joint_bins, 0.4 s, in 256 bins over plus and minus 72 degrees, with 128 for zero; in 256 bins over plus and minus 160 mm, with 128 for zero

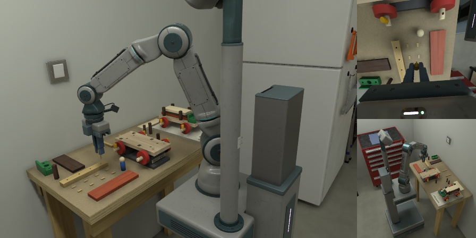R joints -41 14 -10 110 3 55 -59, 431 236 118, 1 0 -100, -100 2 -1, 12. Torso joints 457. Base. Camera -415 743 575, 62 -71 -35, -76 -64 -5

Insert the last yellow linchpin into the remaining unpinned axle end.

134 109 125 154 124 120 119 1 128 128 128 128
